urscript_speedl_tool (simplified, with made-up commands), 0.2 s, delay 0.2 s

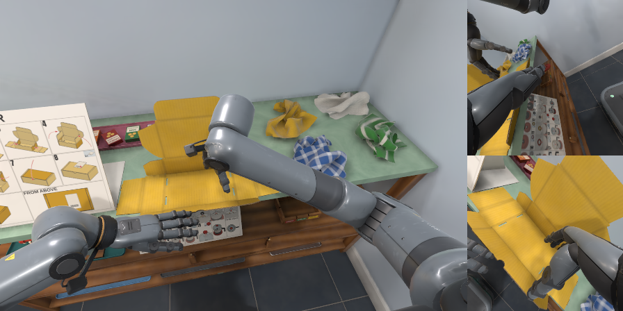R -42 465 362, 9 96 -25, -41 26 87, 96, tips 17 -13 122, 29 107 123, 6 107 125, -18 107 121. L -185 557 205, 10 99 5, -90 11 -42, 28, tips 57 -103 74, 33 -143 96, 6 -153 102, -22 -145 97. Base. Camera 1395, 0 73 68, 100 0 0

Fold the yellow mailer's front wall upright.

right: speedl(in_tool([-0.049, 0.027, 0.015, 0.10, -0.35, -1.04]), a=5)
right: rq_move(0)
right: set_thumb([0.000, 0.000, 0.000])
right: set_index([0.000, 0.000, 0.000])
right: set_middle([0.000, 0.000, 0.000])
right: set_ring([0.000, 0.000, 0.000])
left: speedl(in_tool([0.102, -0.087, 0.121, 0.12, -0.06, -0.55]), a=5)
left: rq_move(180)
left: set_thumb([0.000, 0.000, 0.000])
left: set_index([0.000, 0.000, 0.000])
left: set_middle([0.000, 0.000, 0.000])
left: set_ring([0.000, 0.000, 0.000])
set_base([0.000, 0.000, 0.00])
